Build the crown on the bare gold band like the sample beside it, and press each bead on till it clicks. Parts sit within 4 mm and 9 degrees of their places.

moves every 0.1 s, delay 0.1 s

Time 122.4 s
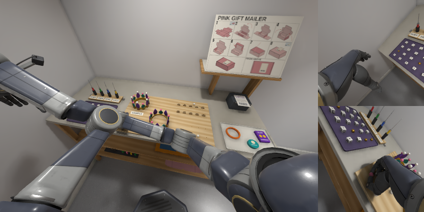C545 R439651353499600503465496594003t517533606i518558607m507543571r491540563l479539557e525615307 L370583331500600499589500454096t515512623i521394624m504394625r487393622l472396602e452578304

R504487499500499500500
R513481497500496500500
R527478496500492500500
R544475494499486500500
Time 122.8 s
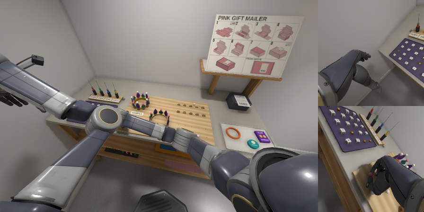C545 R441646352499600503463497593003t517533606i518559608m507543569r490541561l479540556e527615308 L370583331500600499589500454096t515512623i521394624m504394625r487393622l472396602e452578304

R558473493499482499500e550512498
R564474492499480499500e554511494
R566477491499478499500e551510488
R568480491499478499500e548509484
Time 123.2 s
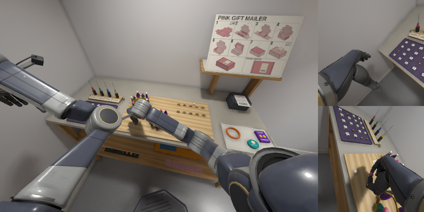C545 R463635349498600502442497581003t517533606i518559608m507543569r490541561l479540556e547620306 L370583331500600499589500454096t515512623i521394624m504394625r487393622l472396602e452578304

R568484491499478499500
R565492491498478498500
R558500492498480498500
R541511494499486499500
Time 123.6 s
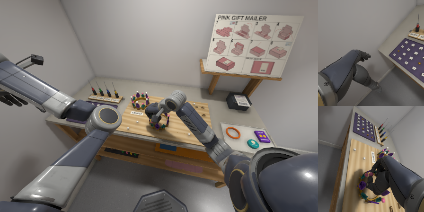C545 R492628346499600501418499558003t517533606i518559608m507543569r490541561l479540556e565624297 L370583331500600499589500454096t515512623i521394624m504394625r487393622l472396602e452578304

R522517496499493499500
R508512498499497499500
hold
hold
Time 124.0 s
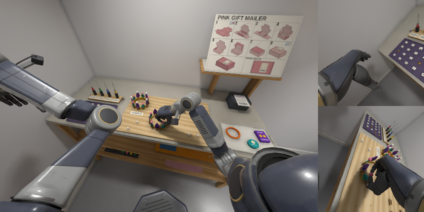C545 R504633344500600500411500546003t517533606i518559608m507543569r490541561l479540556e570628289 L370583331500600499589500454096t515512623i521394624m504394625r487393622l472396602e452578304

hold
R501500499
R501502499
R501505499
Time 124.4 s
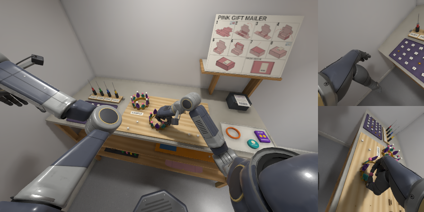C545 R504634344500600500411500546003t517533606i518559608m507543569r490541561l479540556e570628289 L370583331500600499589500454096t515512623i521394624m504394625r487393622l472396602e452578304

R501505499
R500505499
R500505499
R500504499
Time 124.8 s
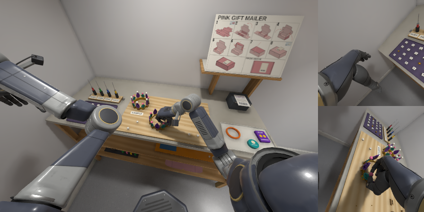C545 R504636344500600500411500546003t517533606i518559608m507543569r490541561l479540556e570629287 L370583331500600499589500454096t515512623i521394624m504394625r487393622l472396602e452578304

R501503499
R501504499
hold
hold
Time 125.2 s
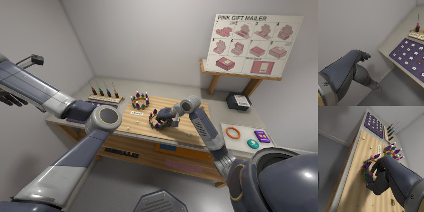C545 R505638344500600500411500546003t517533606i518559608m507543569r490541561l479540556e569630286 L370583331500600499589500454096t515512623i521394624m504394625r487393622l472396602e452578304

Rm500501499
R500499499i500499500m500500499
Rt500499500i500501500m500500501
R500499499t500498500i500502500m500499501
R500499499t500496500i500503500
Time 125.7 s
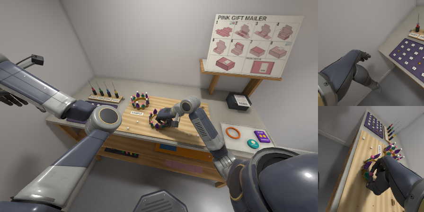C545 R505638344500600500411500546004t517533606i518559608m507543569r490541561l479540556e569630286 L370583331500600499589500454096t515512623i521394624m504394625r487393622l472396602e452578304

R500497499t500496500i500504500
R500491499t500495500i499507500m500500501r500500502l500500501
R498484500m500500503l500500502
R490483502500499500500m499501504l500499503
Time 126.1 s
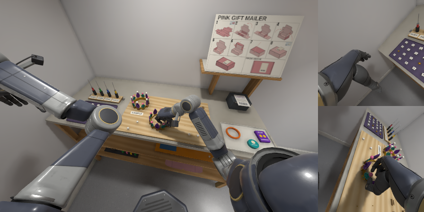C545 R504636344500600500411500546010t517528606i518564608m507543570r490541561l479540556e570629287 L370583331500600499589500454096t515512623i521394624m504394625r487393622l472396602e452578304

R478485506500498501500r500500502e497485525
R462489512501496501500r500500502
R448493515501495501500m500500501r500500502l501500501
R440501517501495502500r500500502
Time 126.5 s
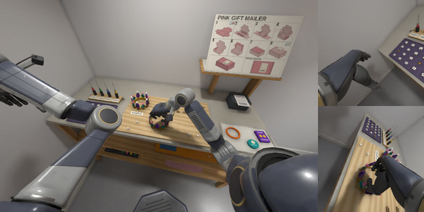C545 R495630347500600500410500543015t517526606i517568608m506544574r490541564l478539559e568623298 L370583331500600499589500454096t515512623i521394624m504394625r487393622l472396602e452578304

R440509518501495502500
R447521516501495502500
R457531513501496502500
R474533508
